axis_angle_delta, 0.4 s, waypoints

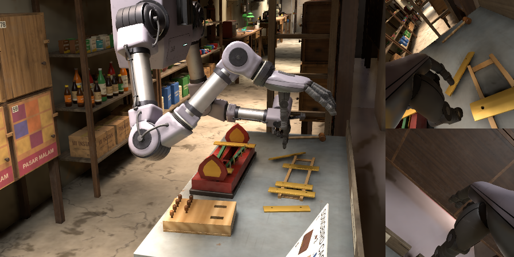R 521 -326 439, 36 1 -93, 92 14 36, 96, tips 15 -12 123, 26 105 124, 5 106 125, -16 106 122, -40 102 103. L 389 431 114, 0 2 -100, 13 -99 -2, 28, tips 15 -17 124, 23 -77 125, 5 -44 74, -11 -40 66, -27 -38 60. Base. Camera 584 -1397 728, -30 91 -29, 95 31 -3

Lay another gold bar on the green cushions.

right position: 0.0 0.0 0.0; rotation: 0.83 0.27 0.48 0.1
left position: 6.8 -1.3 -6.3; rotation: -0.96 0.03 -0.28 0.7; gripper: 2.9; thumb: 0.0 0.0 0.0; index: 0.0 0.0 0.0; middle: 0.0 0.0 0.0; ring: 0.0 0.0 0.0; little: 0.0 0.0 -0.1
base: 0.0 0.0 0.0
